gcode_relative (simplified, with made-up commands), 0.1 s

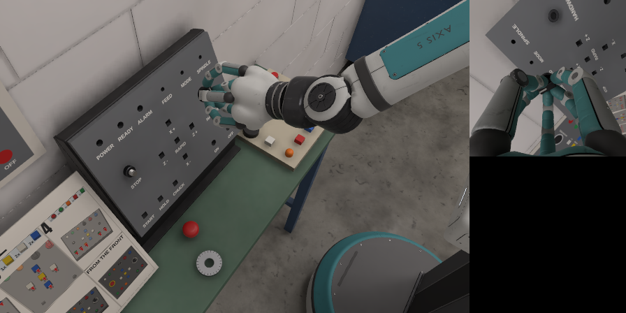R 641 280 311, 87 -1 -49, 1 100 0, 9, tips 0 -13 144, 19 -6 146, 7 10 143, -6 10 143, -21 -6 147. Base. Camera 341 665 831, 30 -47 -83, -82 -58 4

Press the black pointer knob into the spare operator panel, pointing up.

G91 G1 X12.0 Y8.5 Z0.0 A-0.2 B-1.9 C0.0 S0.0
